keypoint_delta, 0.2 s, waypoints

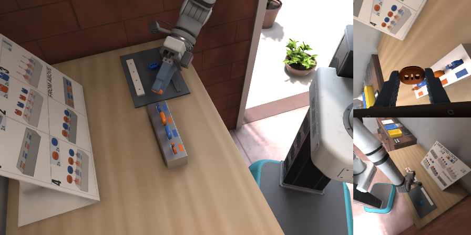R -73 527 526, -45 53 -72, 9 83 55, 37. Base. Camera 664, -4 78 63, 100 5 0

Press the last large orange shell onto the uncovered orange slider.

R517510478469481515489475483 B501500500
